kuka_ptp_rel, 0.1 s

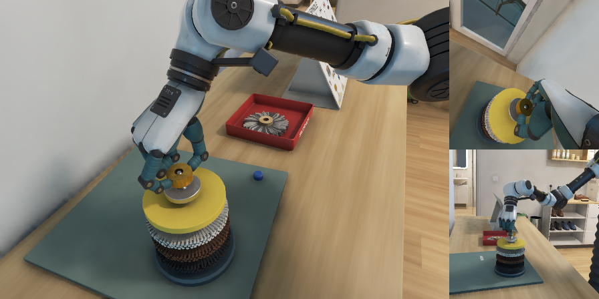R joints 24 36 86 56 -80 -34, 522 -401 961, 0 0 -100, 83 55 0, 20, tips 17 22 106, 17 70 108, 6 45 62, -10 42 56, -22 42 51. Torso joints 435. Base. Camera 513 -91 1250, -15 -77 -62, -97 24 -6

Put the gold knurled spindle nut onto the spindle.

PTP_REL {A1 0.00, A2 -0.01, A3 -0.07, A4 0.00, A5 0.04, A6 -0.06}
GRIP(4.6)
